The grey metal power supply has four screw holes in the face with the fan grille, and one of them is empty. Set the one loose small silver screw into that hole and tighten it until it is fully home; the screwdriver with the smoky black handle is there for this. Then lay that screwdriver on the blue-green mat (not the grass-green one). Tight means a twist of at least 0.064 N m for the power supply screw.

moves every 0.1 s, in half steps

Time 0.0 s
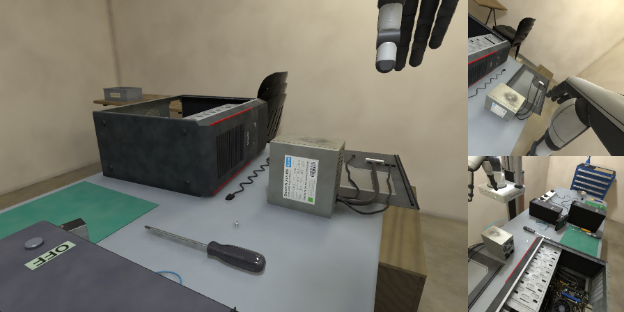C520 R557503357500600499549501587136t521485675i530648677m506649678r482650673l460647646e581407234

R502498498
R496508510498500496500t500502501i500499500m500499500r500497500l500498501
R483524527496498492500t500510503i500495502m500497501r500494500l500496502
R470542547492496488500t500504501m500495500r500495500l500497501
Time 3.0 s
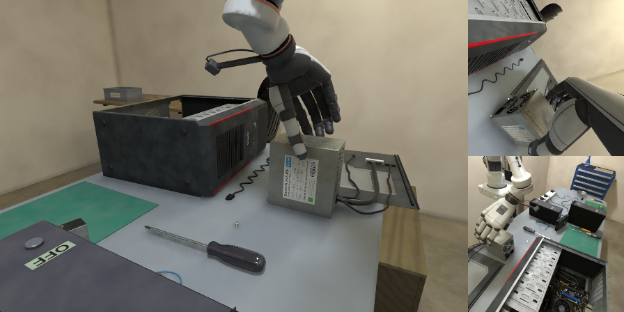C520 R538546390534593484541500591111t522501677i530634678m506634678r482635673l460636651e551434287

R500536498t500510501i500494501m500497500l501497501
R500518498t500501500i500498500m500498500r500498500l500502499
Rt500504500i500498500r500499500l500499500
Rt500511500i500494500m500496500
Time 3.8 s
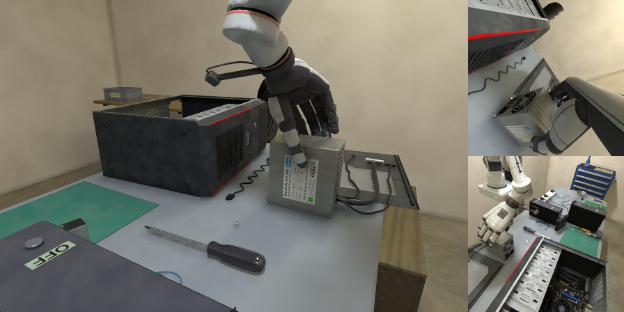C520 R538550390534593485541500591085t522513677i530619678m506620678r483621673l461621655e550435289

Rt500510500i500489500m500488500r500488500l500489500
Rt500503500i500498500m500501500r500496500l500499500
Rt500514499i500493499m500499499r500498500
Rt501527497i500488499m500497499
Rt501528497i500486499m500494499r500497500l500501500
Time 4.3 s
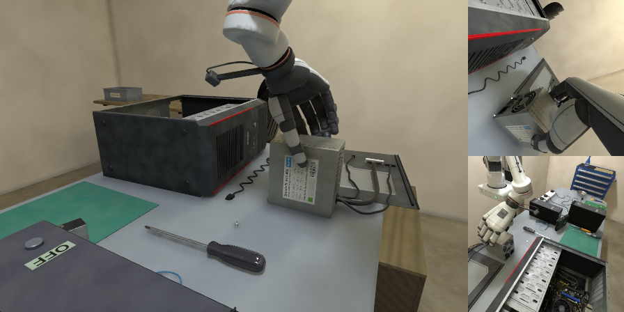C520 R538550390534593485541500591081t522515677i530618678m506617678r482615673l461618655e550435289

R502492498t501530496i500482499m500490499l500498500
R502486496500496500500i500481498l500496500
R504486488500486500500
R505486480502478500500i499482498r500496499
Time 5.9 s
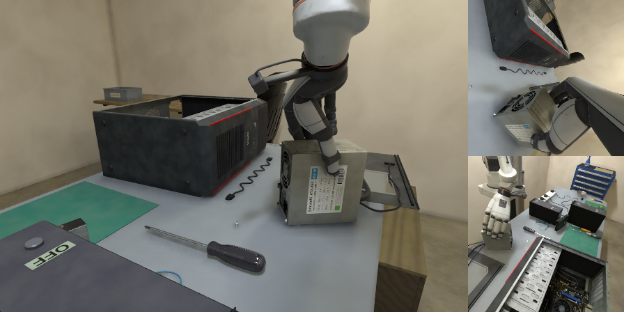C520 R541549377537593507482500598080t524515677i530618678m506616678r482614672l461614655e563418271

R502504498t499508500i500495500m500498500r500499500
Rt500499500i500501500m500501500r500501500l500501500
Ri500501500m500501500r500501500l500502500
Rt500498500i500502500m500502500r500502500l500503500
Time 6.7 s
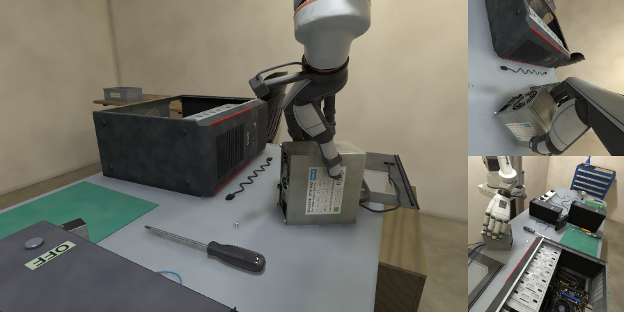C520 R541550377537593507482500598096t523508677i530627678m506624679r482624673l461624655e563419271

Ri500503500
R502494498t499497500i500501500m500504500r500504500l499505498
R502474498t499497500l499507498
R502452498t500497500i500502500m500504500r500504500l499506498
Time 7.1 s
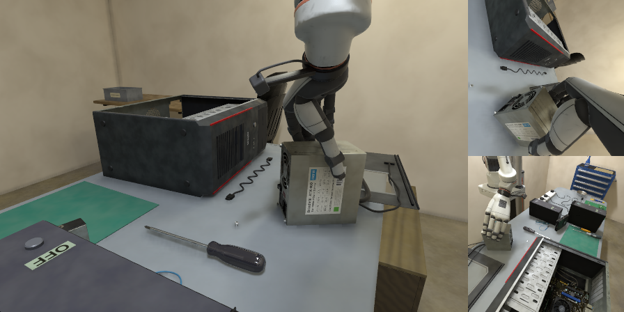C520 R541548377537593507482500598108t522502677i530632678m505631679r482632673l461632653e563418270

R500440498t500496500i500504500m500504500r500504500l500505498
R500442498r500504500l500503499
R502442498t500495500i500505500m500505500r500505500l500504498
R502446498
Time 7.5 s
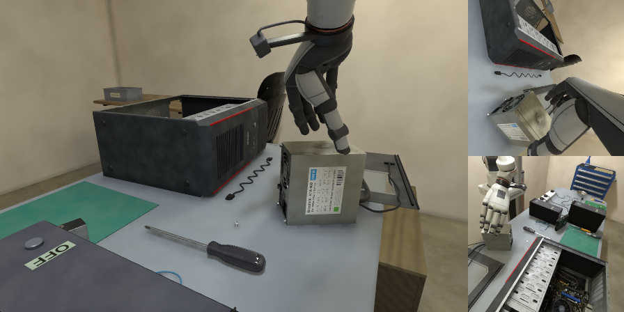C520 R541535377537593507482500598118t521497677i530636678m505636679r482637673l461638651e566415264

R502464498
hold
Rl500499501
hold
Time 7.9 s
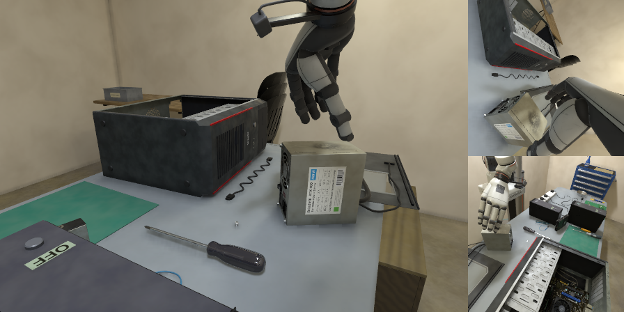C520 R541531377537593507482500598122t521494677i530638678m505638679r482639673l461639650e567414262

Rl500501500
Rl500501500
Rm500500499
Rt500499500i499502500m500492499r500498500
Rt500496500i496505500m500460488r500475497l501489504
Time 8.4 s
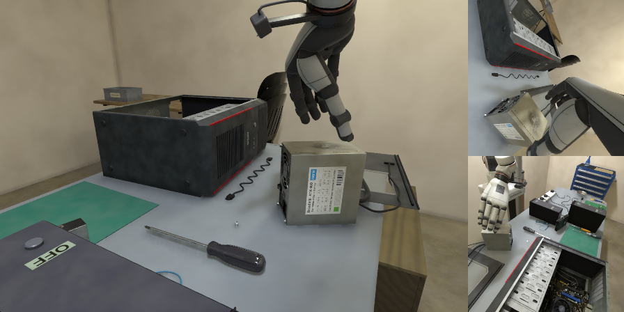C520 R541531377537593507482500598121t521494677i529640678m505632677r482637673l461639650e567414262

Rt500493499i494508499m502438464r502434474l505451503
Rt500492499i493506498m503440436r503425440l510421475
Rr503452433l508434439
Rt500497499m501490475r501488455l504472436
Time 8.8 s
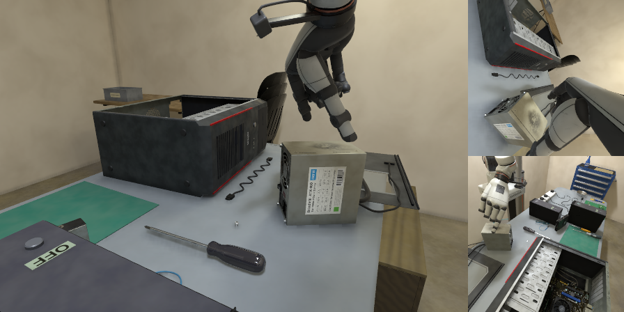C520 R541531377537593507482500598098t521485675i522647677m508563614r485556606l470553608e567414262

Rm501497490r501499481l501497467
Ri500501500m501499493r501500493l500502489
Rl500501496
Rr500500498
hold
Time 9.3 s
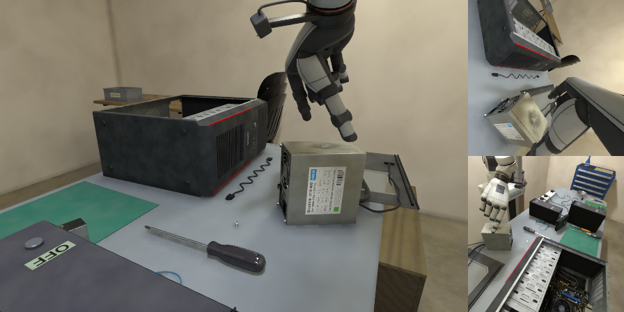C520 R541531377537593507482500598099t521484675i521648676m509562606r486557594l469556585e567414262

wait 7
R494498498500502502500t500503501i500498501
R488500498502506502500t500506502i500495502
R484500497502508502500
R484500495502508502500t500505501i500498501
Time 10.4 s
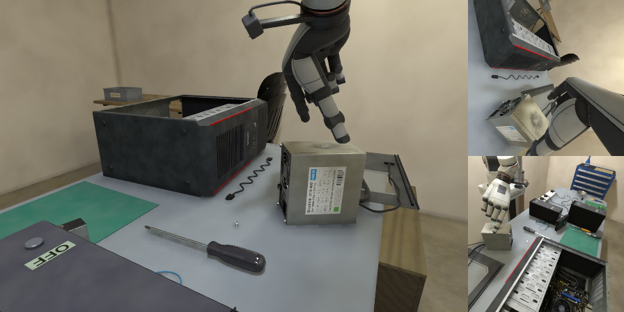C520 R539531376536593506486499599092t521489677i522643678m509562606r486557594l469556585e566414262

R484500495502508502500i500497500
R478500497502508502500t500504501i500493502m500500498r500500499l501500498
R470502495502514504500t500500499i500502499m500500499r500501500l501500499
R462506495502518504500t500503499i500502498
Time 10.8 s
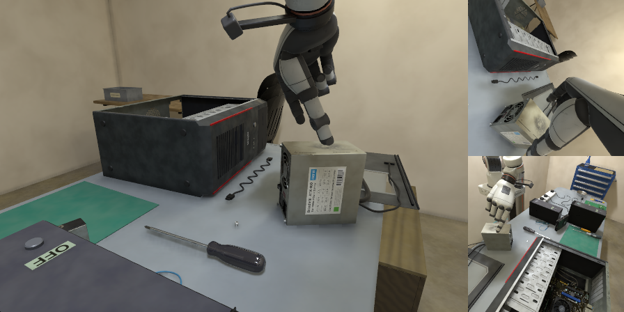C520 R534532376535594504494498600084t521493677i522636680m509562605r486557593l470556584e563415264

R454506495504522506500i500502498m500500501r500500501
R448508492504524506500t500504500i500499498
R444508490504528506500t500506500i500498498
R444510490504530508500t500506500
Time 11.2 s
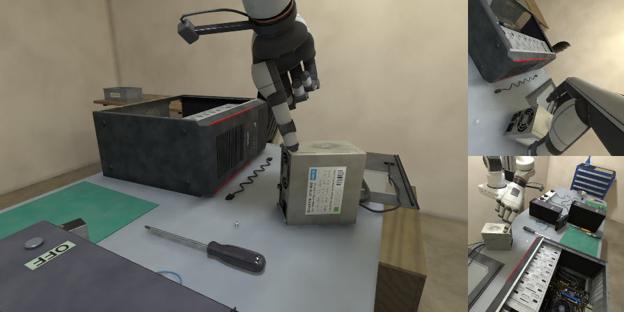C520 R523534374531595501513495599077t522498677i522633679m509562606r486557594l470556584e556419268

R444514492506530508500t500505500i500494499
R446518490506532508500t500505500i500497499
R448520490504536508500t500505500i500497500
R452522490504536510500t500505500i500495500
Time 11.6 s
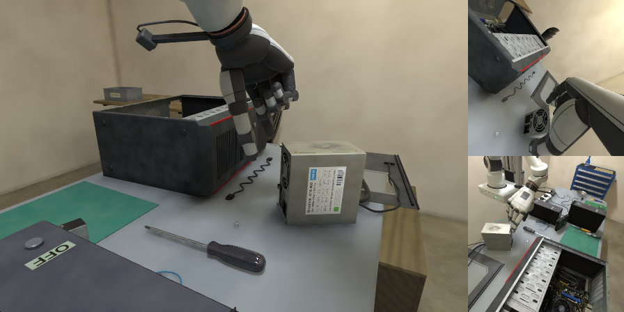C520 R510538372525597497538493592068t522505677i522628678m509562606r486557594l470556584e546426273

R458526491506536510500t500505500i500494500
R466530489506536508500t500505500
R472534489506536508500t500505500i500495500
R480536491506536510500t500505500i500494500
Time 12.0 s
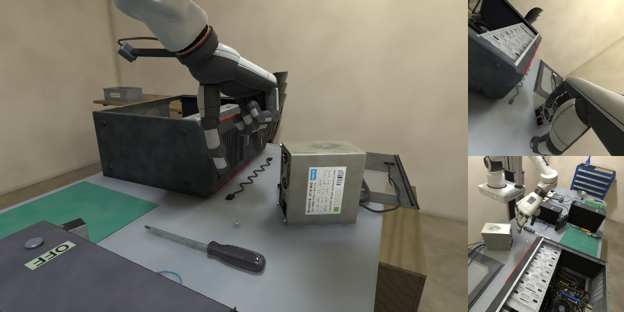C520 R502545370517598496563492577059t522511677i522621678m509562606r486557594l470556584e538434277

R488538492506536510500t500505500
R494538490504534508500t500505500i500495500
R498538490504532508500t500504500i500495498
R502536492504530508500t500505499i499495496
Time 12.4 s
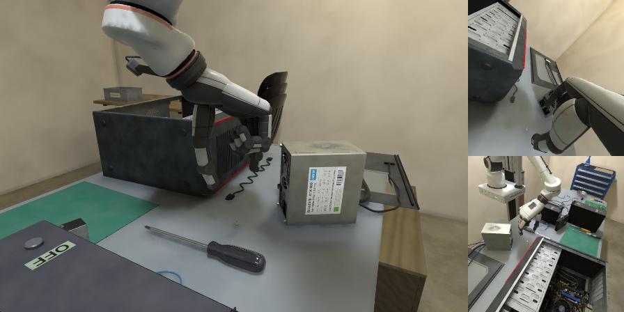C520 R499554368510599497581494558049t522517677i522613677m509562606r486557594l470556584e533441282

R506536492504528508500i499494491
R508534492504526508500t500505496i500495491
R506530494504522506500t500504493i501496491
R506526494502518504500t500506488i501496491
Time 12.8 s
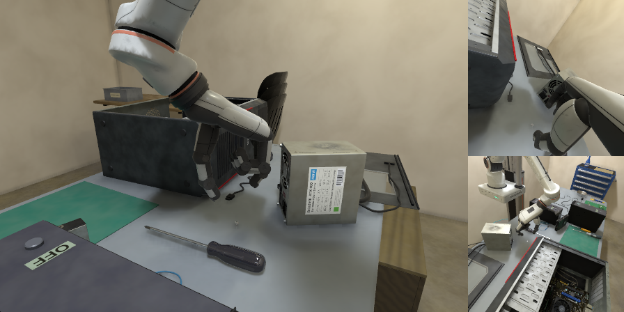C520 R500561367504600498592497540039t522524672i522606666m509562606r486557594l470556584e532445285

R506518494502514504500t501507484i501496491
R506514496502512504500t500505489i501496493
R506510498502510502500t501504492i501496497
R504510496500508502500t501504497i501496499
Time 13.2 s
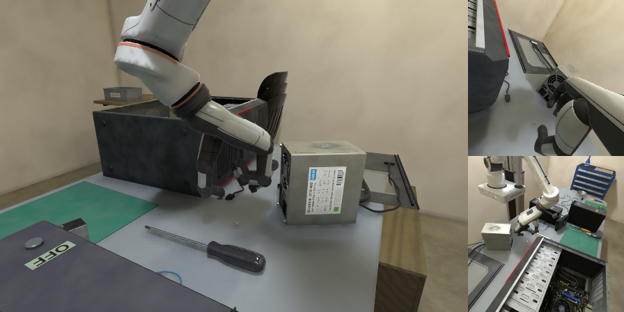C520 R501565366501600500595499531028t523531657i523600657m509562606r486557594l470556584e531447286

R504508496500506502500t501503498i501495500
R504506498502506502500t500503499
hold
R502500498t501503500
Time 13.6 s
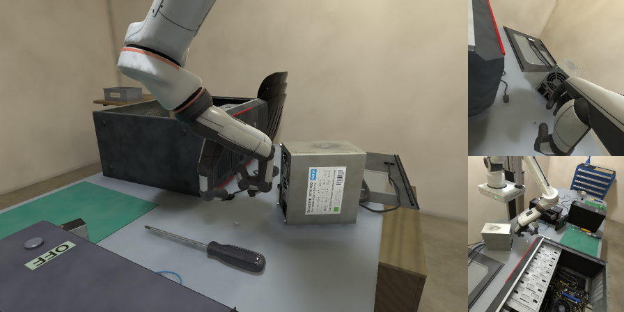C520 R501567366500600500596500527022t523535655i524595657m509562606r486557594l470556584e531448287

Ri500498499m500500499r500500499
Ri499500500m499500500
Rt500501500i500501500
Rm500500501
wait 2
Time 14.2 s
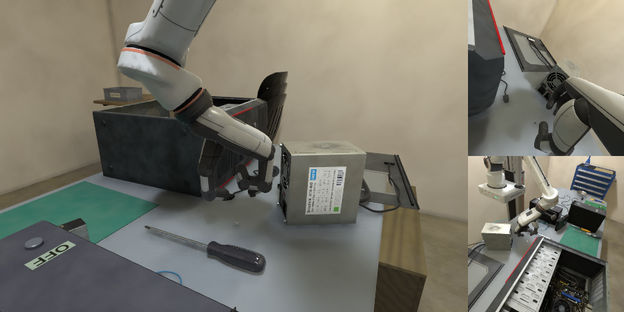C520 R501567366500600500596500527019t524538655i524596656m509561606r486557594l470556584e531448287

R500502498t500505500i500495500
R500506498
R500508498i500495500
R500510498t500502500i501495500
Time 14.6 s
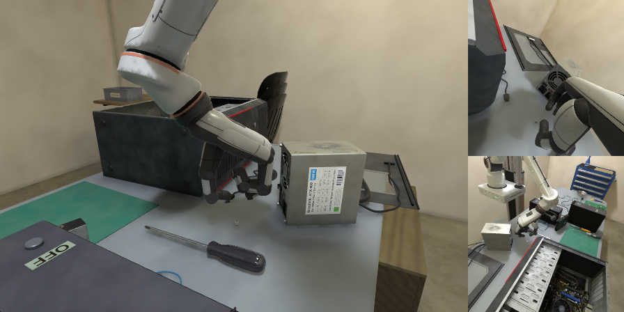C520 R501569366500600500596500527012t524542655i524591657m509561606r486557594l470556584e531449287

R500510498i501495500
R500510498t500502500
R500508500t500503500i500498500
R500508500t500500499
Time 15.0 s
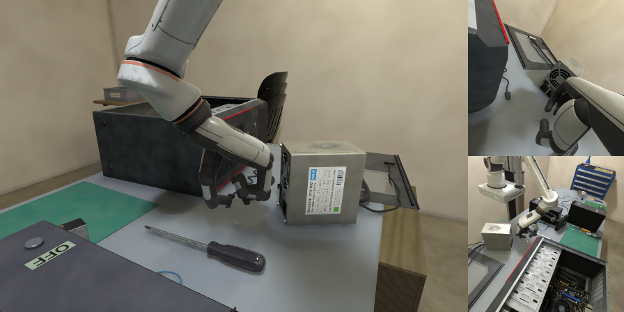C520 R501571366500600500596500527008t524545655i525587657m509561606r486557594l470556584e530450288

R500508498t500502499i500496499m500500498r500500499
R500510498t500501500i500499500m500501500r500500501
R500510498t500502500i500498499m500501500r499500500
R500510498i500501500m500500501r500500501
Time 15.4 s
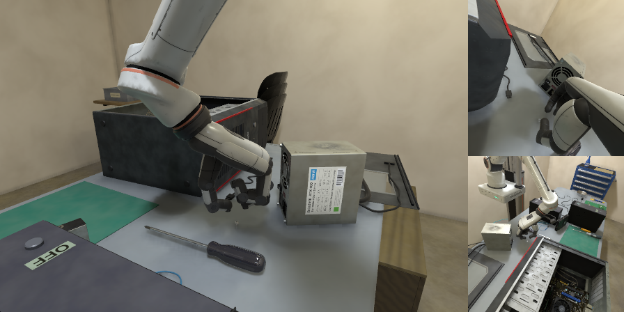C520 R500574366500600500596500527006t524546654i525585656m509562605r486557594l470556584e529452288

R502510498t500501500
R502510500
R502510500
R500510498
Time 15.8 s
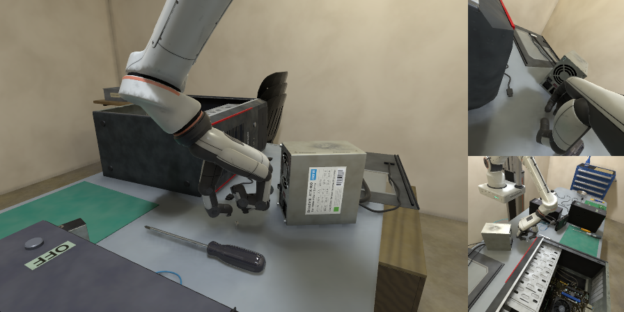C520 R500576366500600500596500527005t524547654i525586656m509562605r486557594l470556584e529453289

R500510498
R500510498
R502508498
R502508498
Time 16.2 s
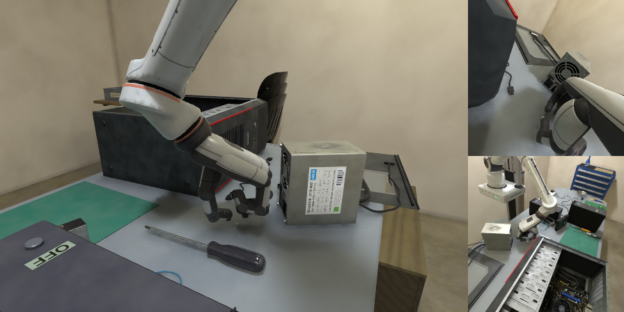C520 R500579366500600500596500527005t524547654i525586656m509562605r486557594l470556584e528454289

R502508498
R502506500
R500504500
R500504498
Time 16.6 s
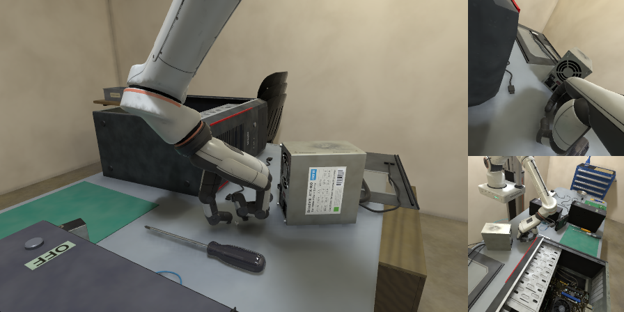C520 R500580366500600500596500527005t524547654i525586656m509562605r486557594l470556584e528456290

hold
R502502498
hold
R502502500
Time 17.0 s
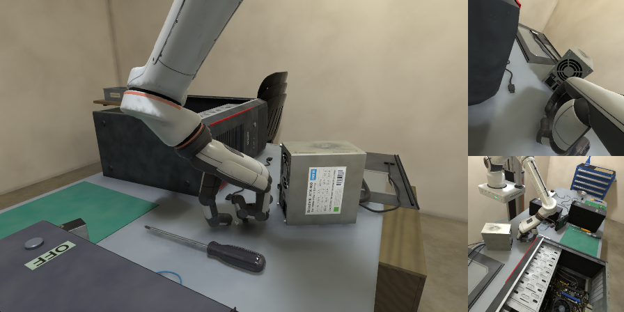C520 R500581366500600500596500527005t524547654i525586656m509562605r486557594l470556584e528456290

R502502500
R502502498
R500500498
R500500498
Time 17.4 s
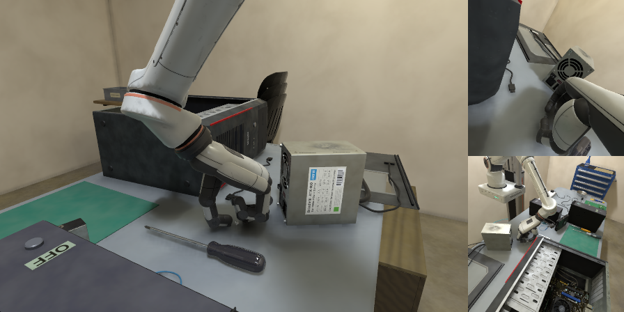C520 R500582366500600500596500527005t524547654i525586656m509562605r486557594l470556584e528456290

R502502498
R502502498
R502502500
R500502500
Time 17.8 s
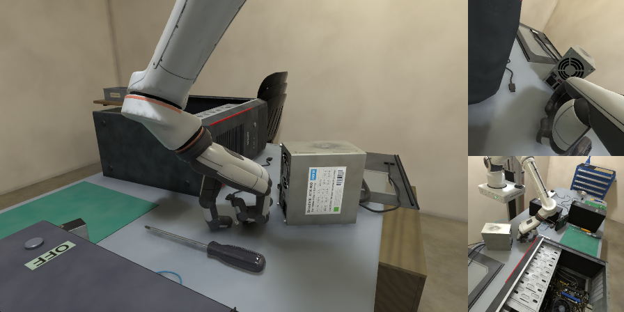C520 R501582366500600500596500527005t524547654i526585656m509562605r486557594l470556584e527457290

hold
R500498498i499501501
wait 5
R502492498i500501501
R504488498498500502500
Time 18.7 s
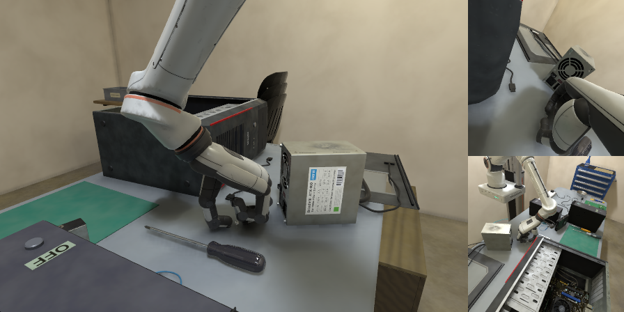C520 R500582366500600500596500527005t524547654i525586657m509562605r486557594l470556584e528457290

R502490500
R502496500500500500500
Ri500500499
hold
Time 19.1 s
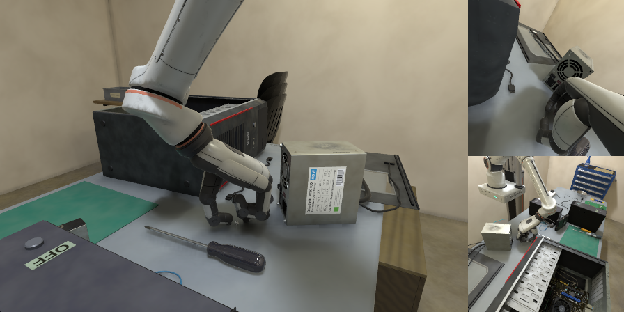C520 R501581366500600500596500527005t525547654i525586656m509562605r486557594l470556584e528456290

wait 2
Rt500505500i500496500
hold
Ri500495500
Rt500503500i501495500
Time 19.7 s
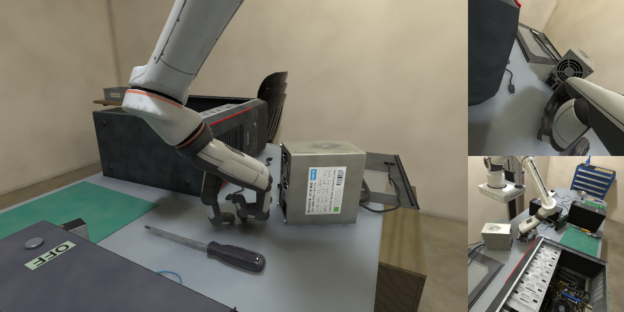C520 R501581366500600500596500527000t525552654i526582657m509561605r486557594l470556584e528456290

Ri501495500
Rt500503500i501495500
Rt500503500i500495500
Rt500504500i500496500
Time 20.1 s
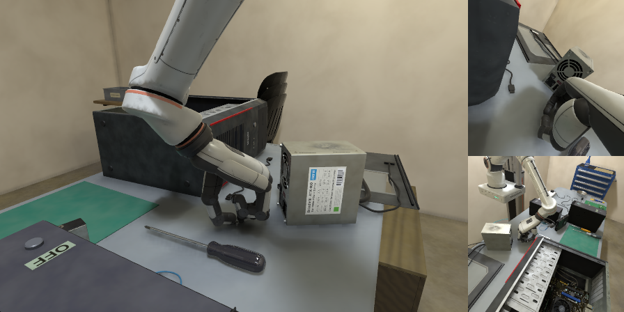C520 R501581366500600500596500527000t524554655i526577657m509561605r486557594l470556584e528456290

R502494498t500500499i500499499
R502490498t501502498i501497497m500500498r500501497l500500498
R502484498i501496497m500499495r500500496l500500496
R500478498t500504498r500500496l501500496
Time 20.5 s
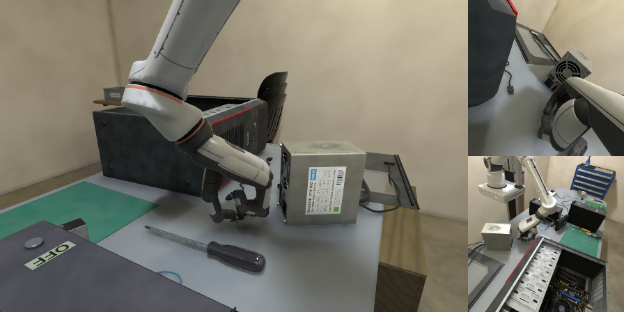C520 R501579366500600500596500527000t525554654i527577656m509561602r486557591l470556581e528455290

R500472498m500500495r500500496l501501496
R500470500m500500495r500500496l501501497
R502476500r500500496l500501497
R502486498m500500496r500501496l500501497
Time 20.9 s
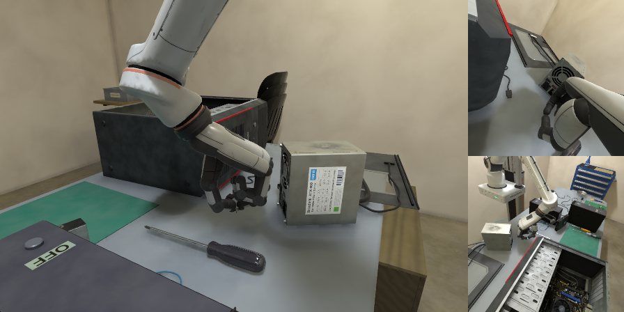C520 R501573366500600500596500527000t524554654i527577657m509561596r486557586l470557577e530452288

hold
Rm500501497r499501497l500501498
hold
Rm500502498r499502498l500501499
R502496500498498500500
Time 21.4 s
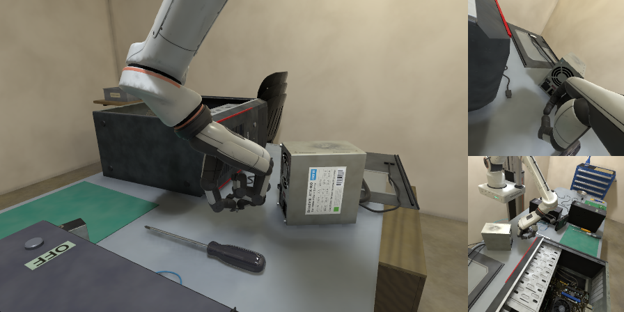C520 R501573366500600500596500527000t524554654i527577657m509563592r486559582l469559574e530451288

R502490500490488496500
R502480500482478489500
R502470498472466485500
R504462498467456483500
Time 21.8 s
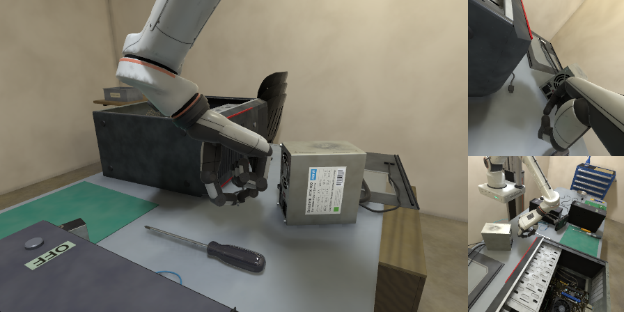C520 R501568365510598484589499546000t524554654i527577657m509563592r485560582l469559574e529452289

R506460496461452481500
R508460494459452481500
R508460494459452481500
R510460494457454481500
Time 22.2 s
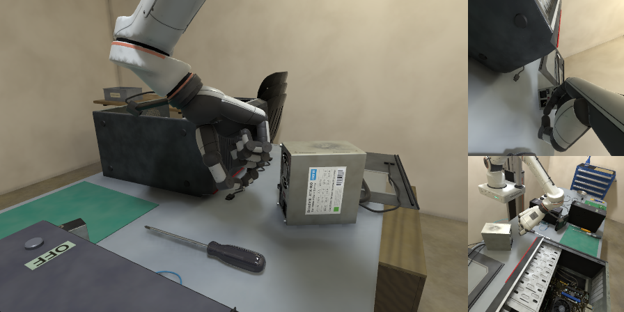C520 R504559363533587463567506574000t524554654i527577657m509563592r485560582l469559574e529454290

R512462492457456481500
R514462492455456483500
R514464494455456483500
R516466497453458482500
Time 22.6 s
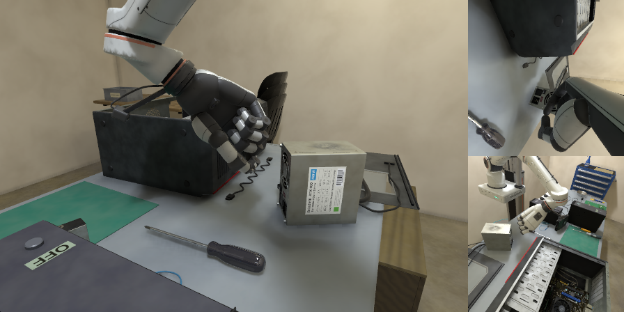C520 R508550362558566452542527587000t524554654i527577657m509563592r485560582l469559574e527458291

R516470495452460484500
R516472495450460484500
R516476497448460486500
R514480498448460486500
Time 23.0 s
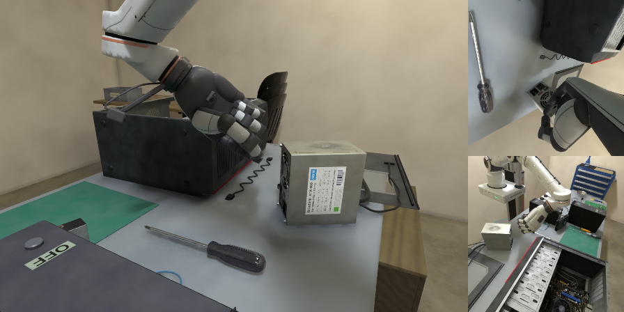C520 R512543362579540453520555581000t524554654i527577657m509563592r485560582l469559574e526464293

R514484500448462488500
R514488500448462488500
R514494502446462488500
R512498502446464490500
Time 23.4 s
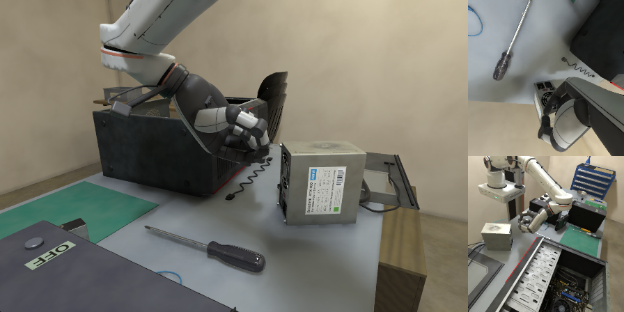C520 R515540363593516467506582557000t524554654i527577657m509563592r485560582l469559574e524472295

R510502504446464492500
R510506506446464492500
R508512506446464494500
R508518508446466496500
